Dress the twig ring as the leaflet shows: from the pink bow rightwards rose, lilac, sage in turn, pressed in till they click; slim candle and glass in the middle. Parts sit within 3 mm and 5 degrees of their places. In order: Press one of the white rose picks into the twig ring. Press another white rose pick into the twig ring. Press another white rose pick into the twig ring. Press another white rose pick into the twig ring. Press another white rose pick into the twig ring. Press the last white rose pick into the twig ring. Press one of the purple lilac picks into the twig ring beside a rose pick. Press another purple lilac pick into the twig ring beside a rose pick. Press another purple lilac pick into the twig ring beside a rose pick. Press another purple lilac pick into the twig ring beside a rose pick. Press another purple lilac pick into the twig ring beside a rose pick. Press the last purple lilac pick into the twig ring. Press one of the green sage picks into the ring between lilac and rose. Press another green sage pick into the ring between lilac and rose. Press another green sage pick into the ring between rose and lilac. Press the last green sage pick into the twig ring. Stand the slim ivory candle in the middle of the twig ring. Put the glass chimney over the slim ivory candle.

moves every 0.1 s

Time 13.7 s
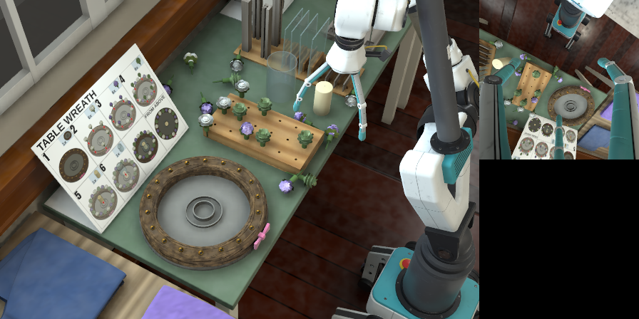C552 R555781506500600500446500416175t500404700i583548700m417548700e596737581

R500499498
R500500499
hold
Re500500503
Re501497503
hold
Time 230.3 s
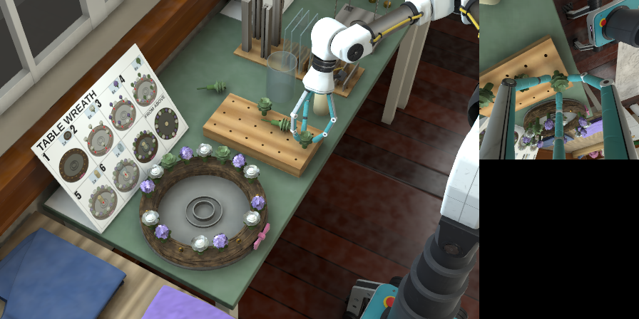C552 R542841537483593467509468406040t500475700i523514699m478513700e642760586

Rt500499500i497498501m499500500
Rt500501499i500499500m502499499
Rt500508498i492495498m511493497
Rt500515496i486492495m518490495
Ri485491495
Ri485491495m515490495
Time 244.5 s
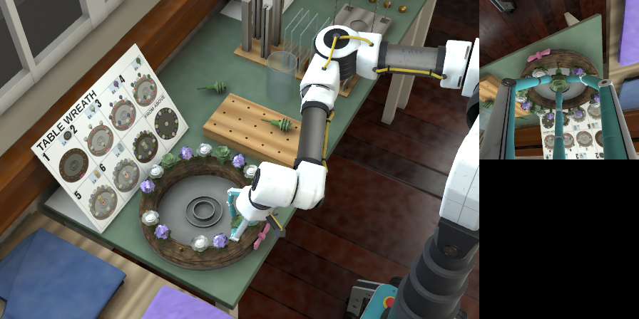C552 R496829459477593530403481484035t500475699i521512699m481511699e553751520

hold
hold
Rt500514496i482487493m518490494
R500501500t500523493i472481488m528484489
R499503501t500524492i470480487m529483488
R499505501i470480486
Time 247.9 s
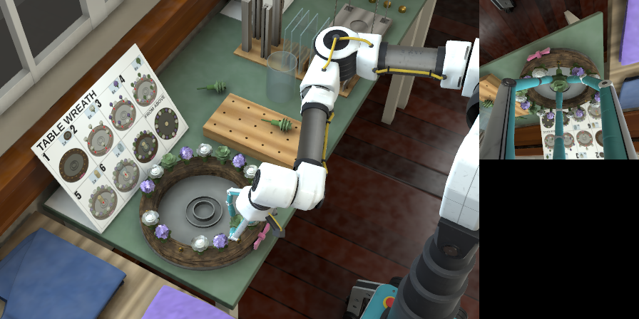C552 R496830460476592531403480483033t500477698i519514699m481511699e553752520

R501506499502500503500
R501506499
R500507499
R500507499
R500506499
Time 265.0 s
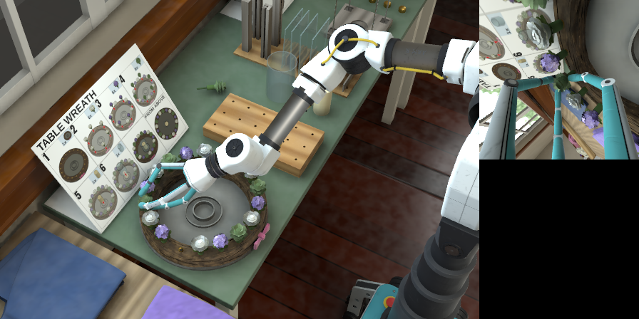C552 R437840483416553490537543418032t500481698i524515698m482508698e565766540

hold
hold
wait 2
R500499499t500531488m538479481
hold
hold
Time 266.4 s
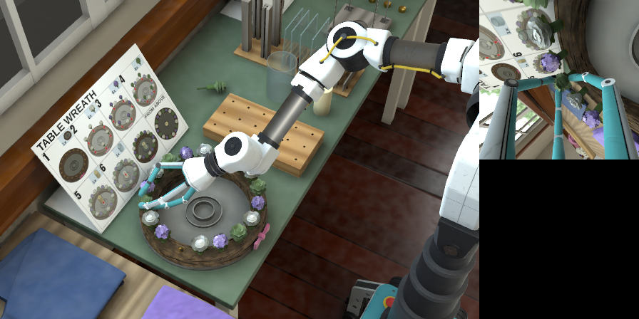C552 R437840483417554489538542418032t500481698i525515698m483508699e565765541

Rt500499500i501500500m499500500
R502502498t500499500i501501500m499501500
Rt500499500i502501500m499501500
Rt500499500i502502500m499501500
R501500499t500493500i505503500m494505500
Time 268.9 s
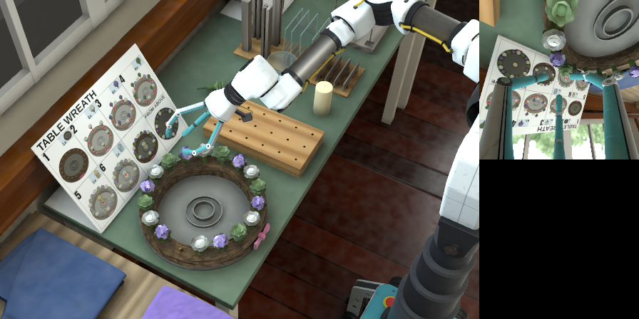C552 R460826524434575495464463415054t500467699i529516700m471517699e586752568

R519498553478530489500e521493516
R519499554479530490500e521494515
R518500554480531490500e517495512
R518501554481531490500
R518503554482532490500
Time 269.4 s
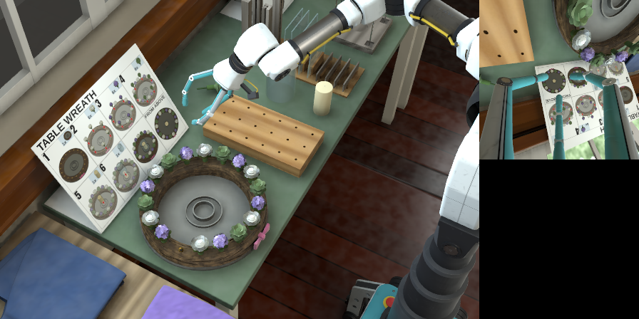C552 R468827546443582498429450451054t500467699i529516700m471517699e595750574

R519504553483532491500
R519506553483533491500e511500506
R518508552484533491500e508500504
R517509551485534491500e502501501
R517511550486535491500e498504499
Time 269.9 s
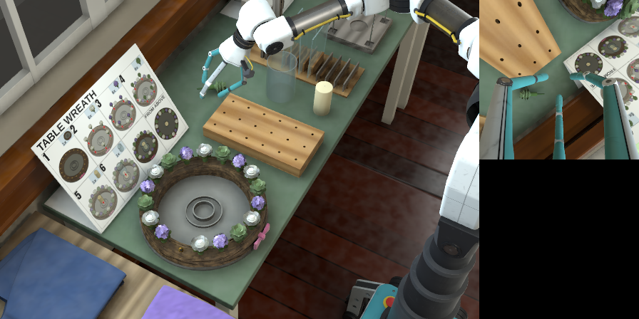C552 R477831573456590502411456512054t500467699i529516700m471517699e600750577

R517514549486537491500e495505497
R516516547487538492500e493507496
R515518544488537492500e490508494
R513519541490535493500e487509492
R511520536493529494500
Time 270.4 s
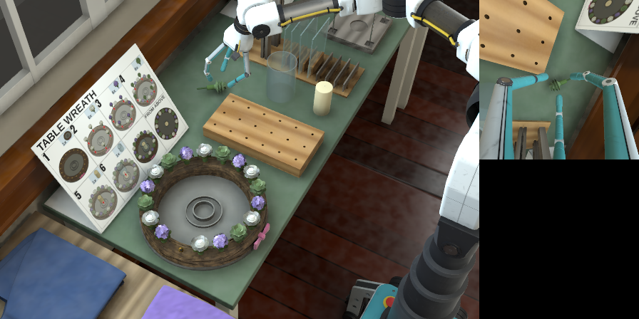C552 R484839592468595504426472561054t500467699i529516700m471517699e598752575

R508520529495522496500
R504520518498513497500
R501518511
R499511504
hold
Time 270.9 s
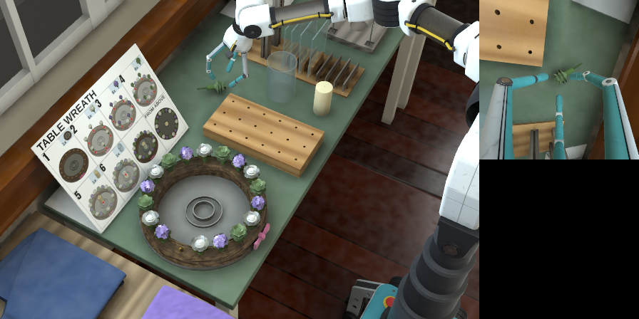C552 R486848601473596506439479576054t500467699i529516700m471517699e593757571

hold
hold
R500499498
R498505498
R496512499500501501500
R494517499
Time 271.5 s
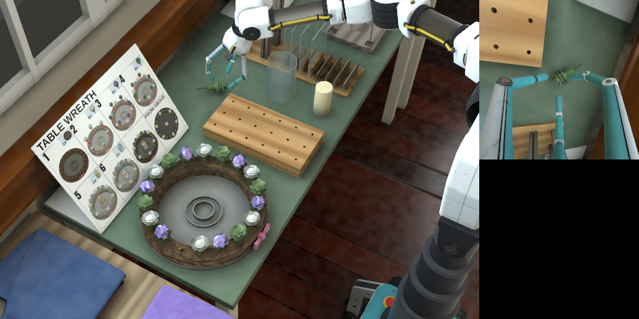C552 R485850601473596506439478576054t500467699i529516700m471517699e591758570

R494519500
R495517500
R496514499t500503500i497499500m502499500
Rt500505500i495498500m504498500
R500503498i495497500
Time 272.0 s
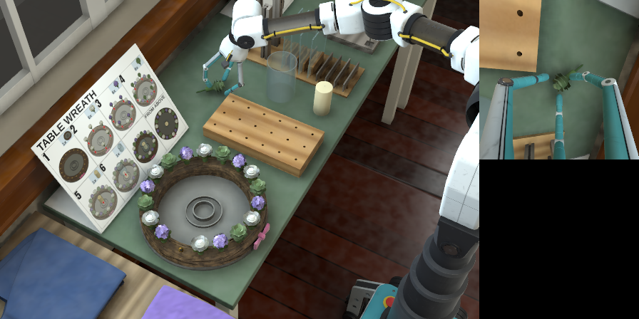C552 R483857602472596506440478577051t500468699i527516700m472516699e587763566

Rt500505500i500499500m504498500
Rt500505500m504498500
Rt500505500m504498500
Rt500505500m504498500
Rt500505500m504498500
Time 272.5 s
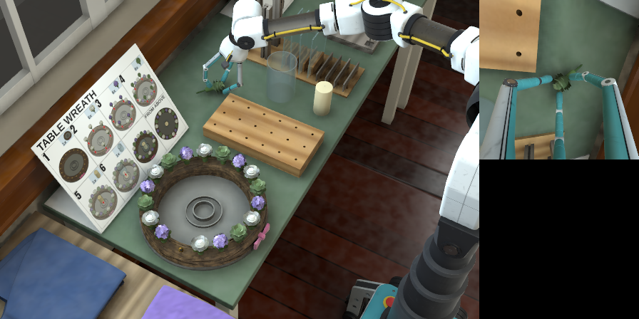C552 R483857602472596506440478577041t500477699i527515699m478513699e587763566

Rt500500501m503498500
Rt500499500m504497500
Rt500504499i495497499m504497499
Rt500509497i490495498m508495497
hold
Ri490494498
hold
Rm508496498
R501497498
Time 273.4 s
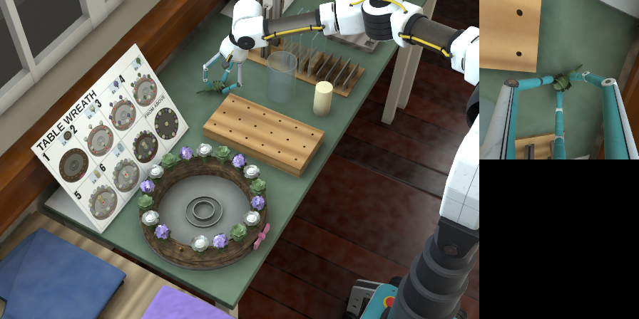C552 R483857602472596506440478577037t500479699i527516699m481511699e587763566

R502489497
R504479494501499500500e506487508
R504471487501492500500m509495497
R503467478501483500500t500508498i489494497m510494497
R500468469502472501500t500509498i488493497m511493496
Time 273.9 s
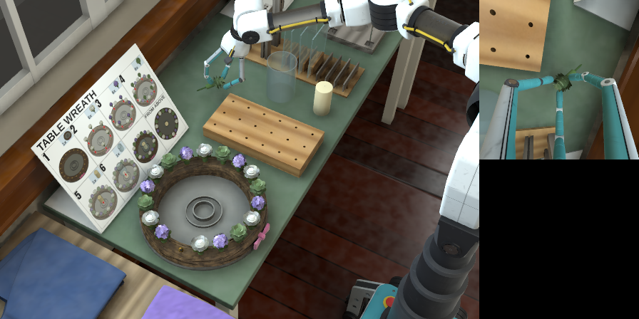C552 R484849598471596505434477571035t500480699i526515699m482512699e592758570

R497469462503463503500t500510498i486492496m512492496
R495471457504458505500t500511497i485491495m514491495
R496473454504456506500t500512497i483491495m515490495e507491507
R495476451505456507500t500513496i482490495m517490494e505492505
R494477450505456508500t500514495i481489494m518489493e503494503
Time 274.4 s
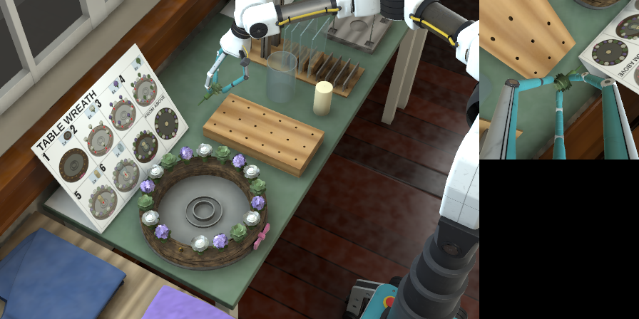C552 R482838581466594493408469525034t500480699i525515699m482511699e597753574

R493478449505457509500t500515495i480488493m520489492e499499500
R492480448506458510500t500515495i478487493m521488492e499499499
R492482446506460511500t500516495i477486492m521487492
R492484444506460512500
R492484443506461513500
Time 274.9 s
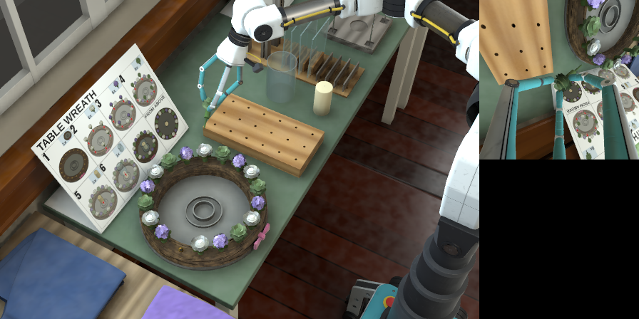C552 R478829558462590478418457463033t500481699i525515699m482511699e597752574

R492485443507462515500t500514496i479488493m519489493
R492486442507463516500t500512496i481489494m517490494e495504496
R492487442507463517500t500510497i484491495m515491495
R492488441507464517500
R491490441508465518500m515492495
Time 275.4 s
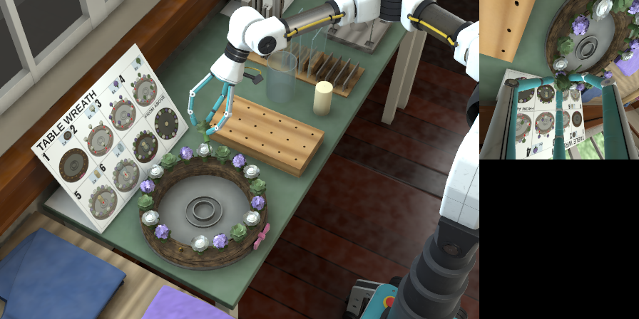C552 R473823529459583463470449419034t500481699i525515699m482511699e594754572

R492491441508465520500
R492491441508466521500e488510490
R492492441508466522500e487510489
R491494442508467523500e485511487
R492496442509467524500
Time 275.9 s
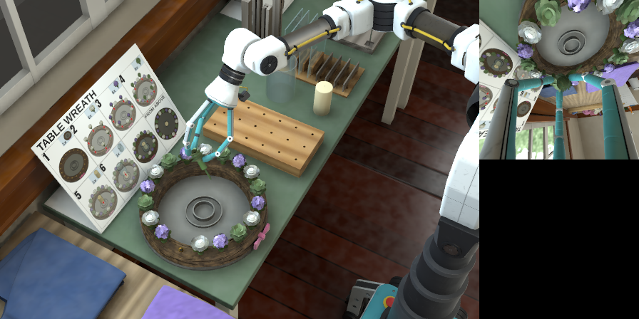C552 R469819503456575451530461413034t500481699i525515699m482511699e588759567

R491497443509467526500
R492498444510468527500
R492501445510468529500
R492503446510469530500
R492506448510469531500e487520480
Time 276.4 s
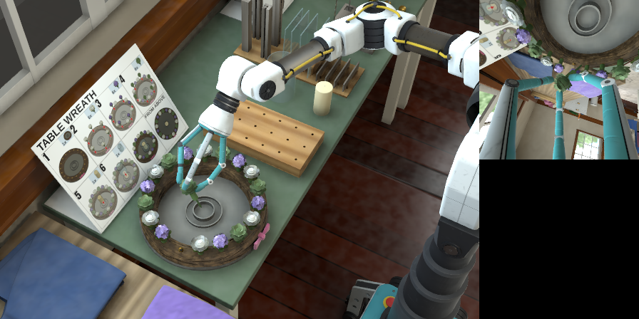C552 R464819478455565439578496438034t500481699i525515699m482511699e581767560

R492508449510471532500e487520479
R493510452509473531500
R495514458508479526500
R495516466506485520500t500512497i481489494m517491494
R497519477503491512500t500513497i480489494m518490494
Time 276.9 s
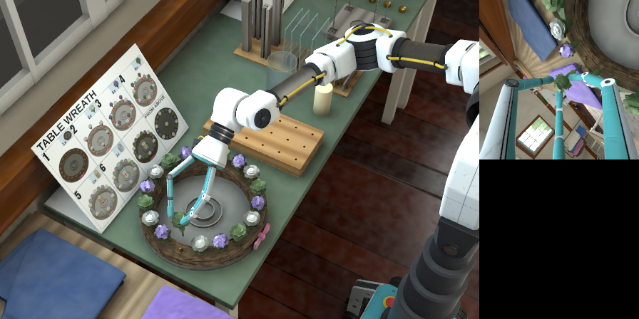C552 R461823458454555430588538472034t500481699i525515699m482511699e576776550

R499519486
R500514494t500513496
hold
R500501498501501500500t500510497i483491495m515492495
hold
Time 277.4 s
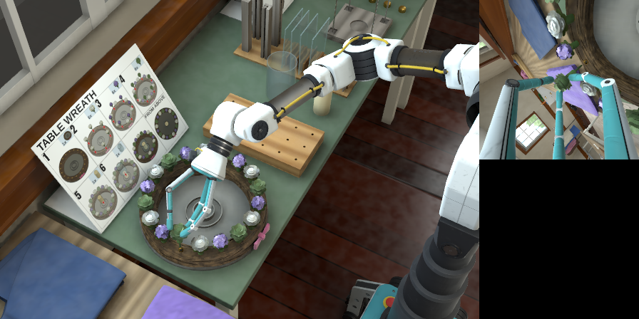C552 R461829454454553429587543476034t500481699i525515699m482511699e576780547

hold
R501499499
Rt500513496i480489493m518490493
R500501499t500520493i471484489m527485489
R500504498501500499500i470483489m528485489
R499505498502500499500t500520493
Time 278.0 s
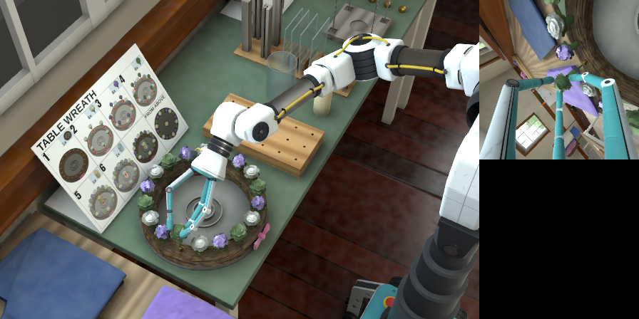C552 R460829454454554429587543476033t500481698i525515699m482511699e575780547

R500506498m528485488
R500506499
R501507499
R500506499
R501506499
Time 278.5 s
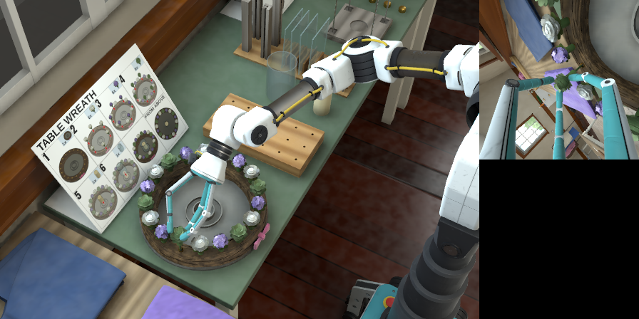C552 R460832454454555430587542476033t500482698i525515699m482511699e575781546

R501506499
R501507499
R500507499
R500506498
R500506498
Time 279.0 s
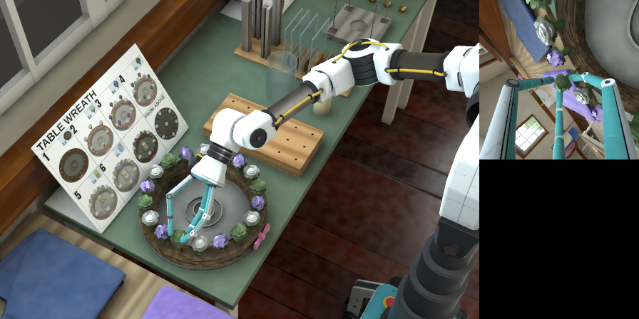C552 R460836455454555430587542476033t500481698i525515699m482511699e575782545

R500506499
R500506499
R500506499i470482488m529486488
R501506498
R501506498
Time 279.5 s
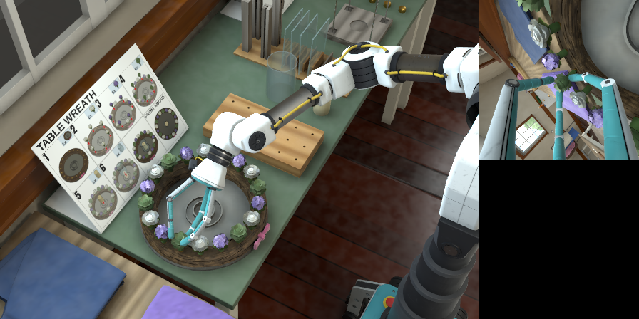C552 R460839455454555430587542476033t500482698i525515699m483511699e575784544

R501506498e499501498
R500507498e499501498
R501508498t499523492i467480486m533484486
R501510498t499527490i464478484m537483483
R501512498t499531488i461476482m542482480
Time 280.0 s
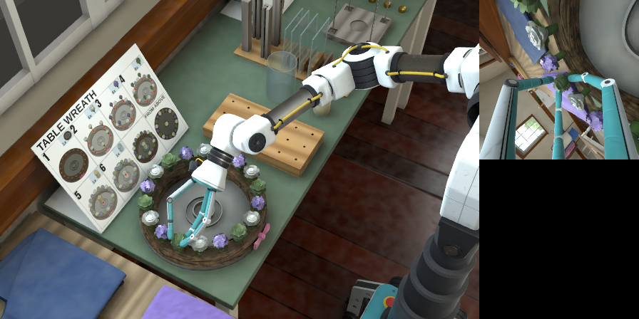C552 R460840455454554430587543476033t500480699i523515698m481509698e575784544

R501512498t499531488
Rt499531488i463476483m543484481
Rt500532487i463477484m540480481
hold
R500500498500500499500
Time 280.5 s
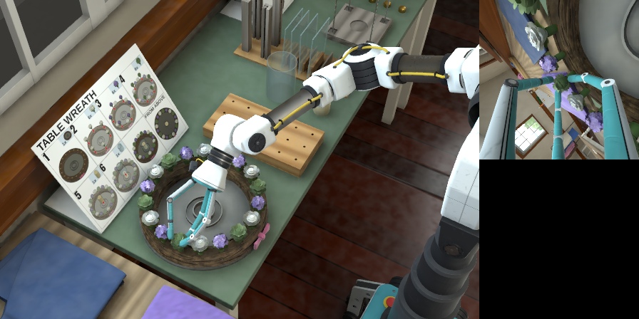C552 R460840455454554430587543476033t500480698i522515698m481508698e575784544

hold
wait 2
Ri462476483m539478481
hold
R500499499
hold
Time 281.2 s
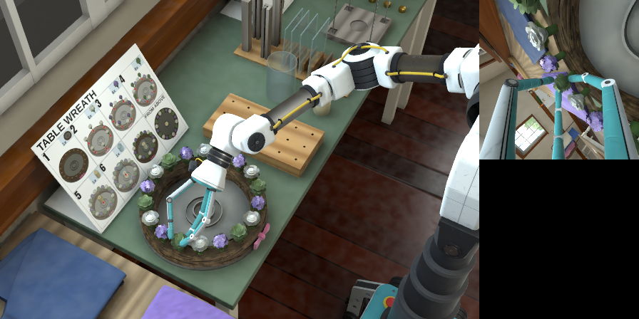C552 R460840455454555430587543476032t500481698i523515698m481509698e575784544

hold
hold
Ri461476483
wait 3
R501499499500500500500t500523492i470481488m530483487
R501500498t500508498i489493497m511494497
R502501498t500499500i501500500m499500500
Rt500499500i501501500m499501500
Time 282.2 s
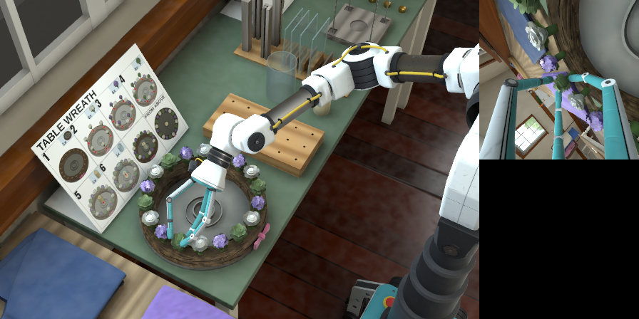C552 R460840455454555430587543476035t500480698i524516698m480510699e575784544

Rt500499500i501501500m499501500
R501501498t500499500i502501500m499501500
Rt500495500i504502500m495503500
Rt500492500m494505500
Rt500491501i502500501
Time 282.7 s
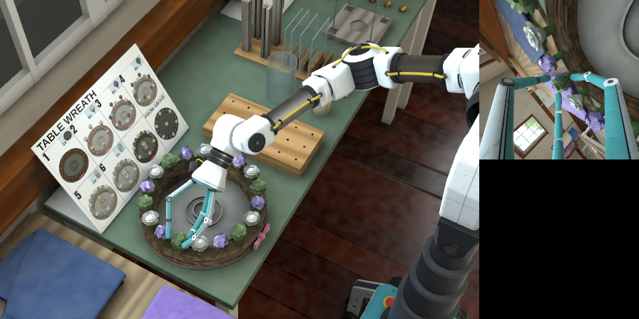C552 R460841455454555430587542476049t500471698i528518698m474514699e576784544

Rt500496501i500498501m499502500
Ri498498501
Ri498498500
R501498499
R504494503
R508489509501500499500
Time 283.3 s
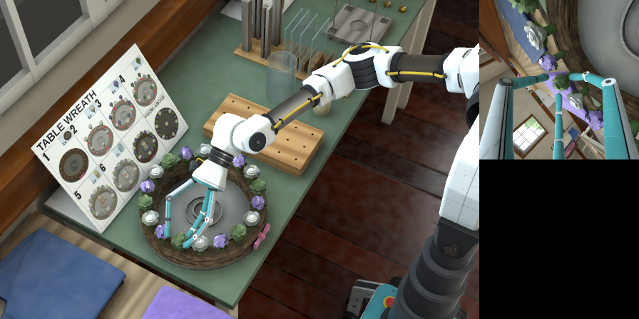C552 R461840455454555430587542476049t500469699i527516699m474515699e576784545

R515483520501501497500
R523479530502502495500t500497500i503501500m497502500
R532477542505504490500t500491500i507504500m492505500e522474539
R539477549507506486500t500491500i508504500m492505500e525466542
R543479554508508484500e528463542
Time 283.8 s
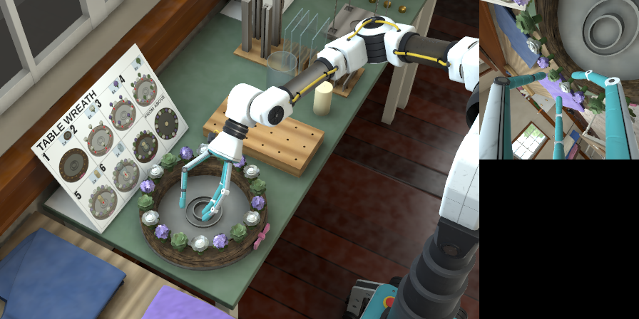C552 R473831473458565436591532473066t500460699i534519699m466519699e584776559

R545482555509508483500e530465538
R547485556509508483500i501501500e531467534
R546486557509508484500e533469531
R547488557508508485500e535471528
R547490558508508486500e536474525
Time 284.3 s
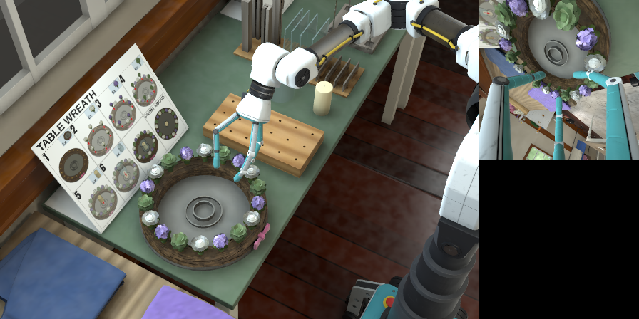C552 R492827497466579449592517465068t500460699i535520699m466520699e599761574

R548491558508508487500e539476523
R547492558509509487500e538477520
R547493558509509488500e540479518
R547494558509509488500e539481515
R547495558509509488500e539482513
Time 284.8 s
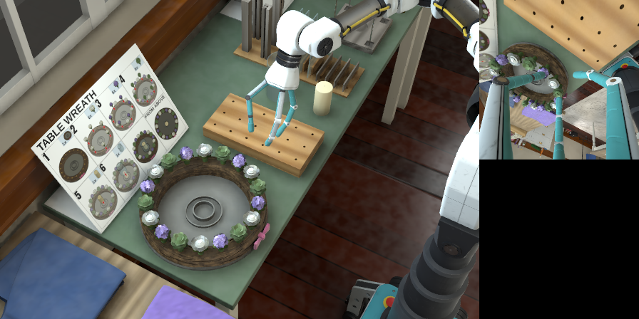C552 R514824524476590464588505453068t500460699i535520699m465520699e617751583

R547495558509509488500
R547497558510509489500
R547498557510510489500
R547500557511511489500
R546501557512511489500e534490504
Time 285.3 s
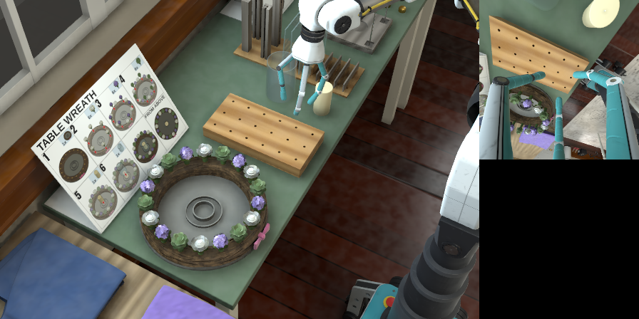C552 R538824554488598482579498439068t500460699i535520699m465520699e635746587

R545503555512511489500
R543505552512511490500
R538508546511510491500
R532511539510509493500
R522515526
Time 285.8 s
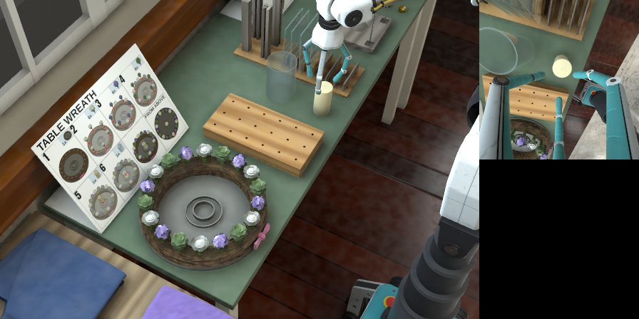C552 R556828577499600498568499427068t500460699i535520699m465520699e647745588

R513516514
R506512505
R502505501501500500500
hold
hold
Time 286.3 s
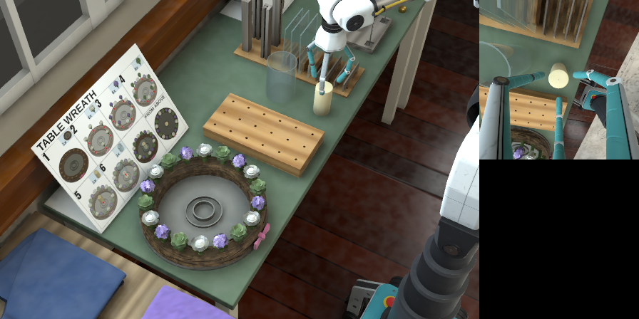C552 R559832580500600500568500426068t500460699i535520699m465520699e649746588

R500507499
R500516499
R500522500e499504500
R500523500
R500519500
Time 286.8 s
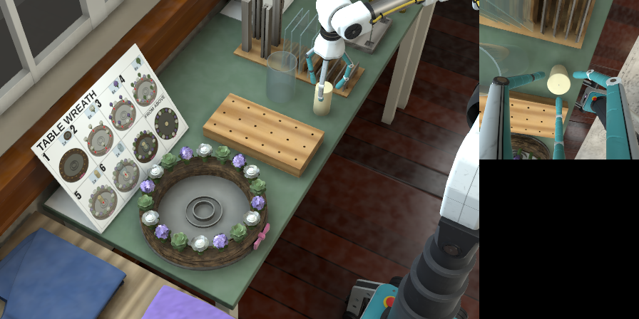C552 R559839580501600500568500426068t500460699i535520699m465520699e648748588

R500515499t500503500i498499500m502499500
R501508499t500505500i496498500m504498500
Rt500505500
Rt500505500i496498500m504498500
R500499498t500505500i496498500m504498500
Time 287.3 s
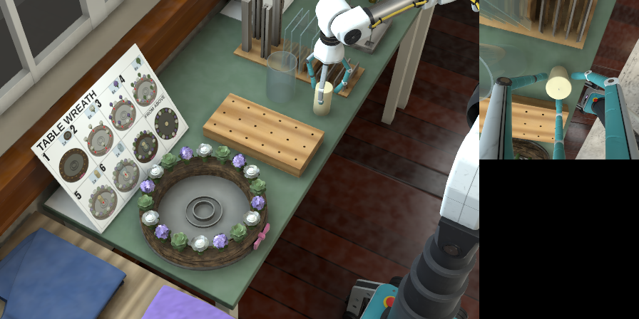C552 R559843580500600500568500426057t500466699i531518699m470518699e648749587

Rt500505500i496498500m504498500
Rt500505500i496498500m504498500
Rt500501500i496497500m504498500
Rt500499500i496497500m503498500
Ri500499500m503498500
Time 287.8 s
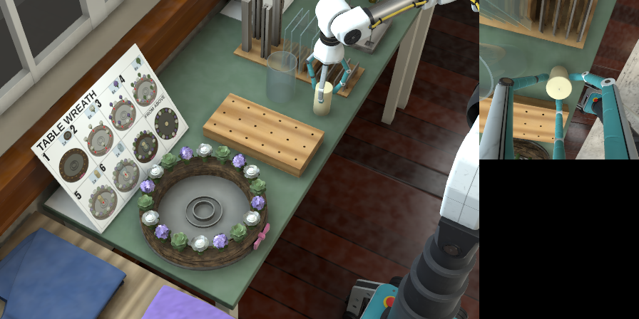C552 R559844580500600500568500426048t500468700i527515700m475515699e647749587

Ri500501500m504498500
Rt500504499i495498499m504498499
Rt500512497i484492496m513492496
Rt500520495i475486492m523487492
Rt500521494i473484491m526485491
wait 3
R500496499
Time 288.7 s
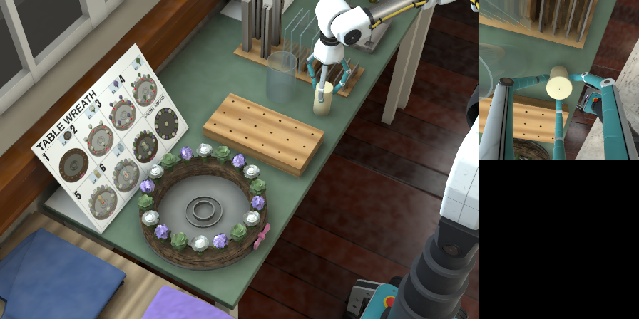C552 R559844580500600500568500426044t500471698i525515699m477513699e647749587

R499486498
R496474495500501500500
R488461486500505500500
R480455475500509500500
R471455466501512500500
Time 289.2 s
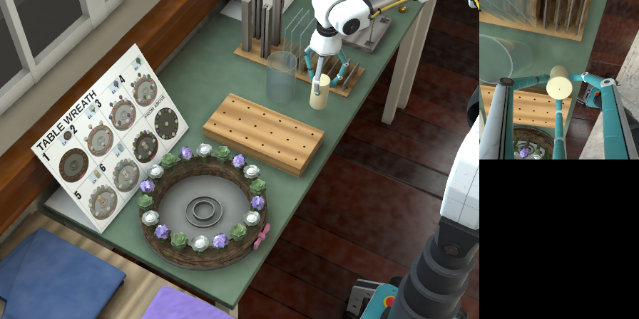C552 R554831575500600500562500422044t500471698i525515699m477513699e645746588

R466459461501513500500
R462464457500514500500e456486496
R460468455500514500500t500519495i473484490m526486491
R459473454500514500500
R458478453500514500500
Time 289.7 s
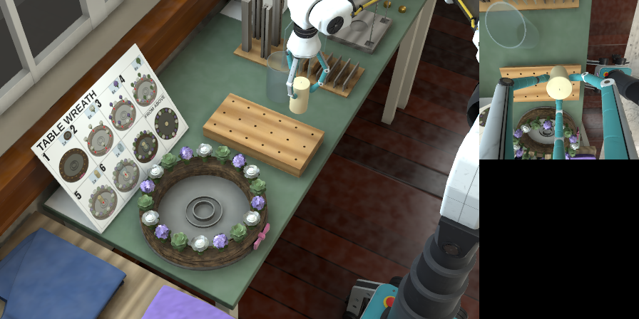C552 R536817556500600501544501410044t500472698i525515699m477514699e625740586

R458482452499514500500
R457485451499513500500e448492482
R456489450500513500500e447491478
R456492450500513501500
R455494450500513501500
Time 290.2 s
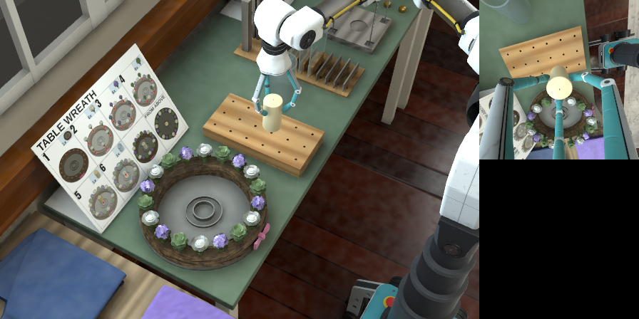C552 R519812537501600500527500404044t500472698i525515699m477514699e601737577

R456497450500513501500
R456500450500513501500
R456503450500513501500e453502463
R456506450500513501500e455503460
R457510451500513501500e455506456
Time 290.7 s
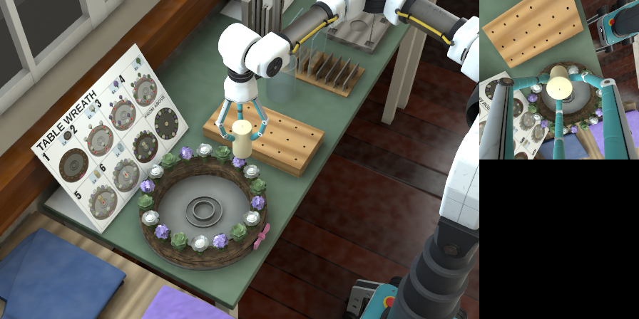C552 R496813514500600500505500400044t500472698i525515699m477514699e578738561

R458515452500514501500e458511454
R459519453500514501500e460514451
R460524455500514501500e465516450
R463529457500514501500t500518495m526487490e467518448
R468534463500511501500
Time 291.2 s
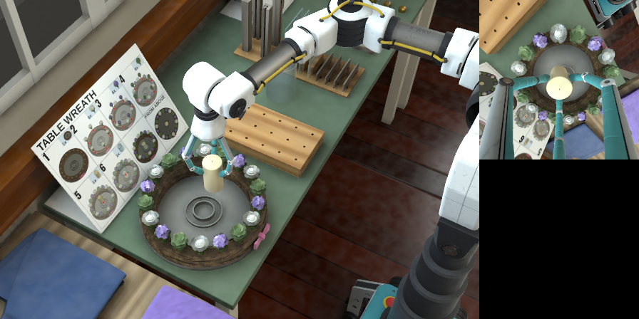C552 R478824494501600500483500401044t500472698i525515699m477514699e561743539

R475536471501508501500
R485532482
R494525491
R499515498
hold
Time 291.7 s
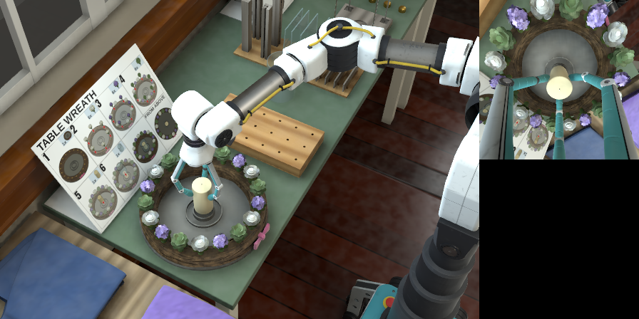C552 R473836489500600501478501402044t500471698i525515699m477514699e555751528

hold
Ri472485490m526487491
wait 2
R501500498499500500500
R501502498498500500500
R501503499
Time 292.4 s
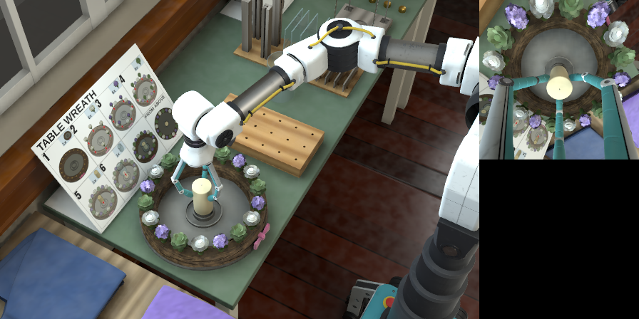C552 R473837488500600499479499402044t500472698i525515699m477514699e556752528

R501504499
R501505499
R501506499
R501505499
R501505499
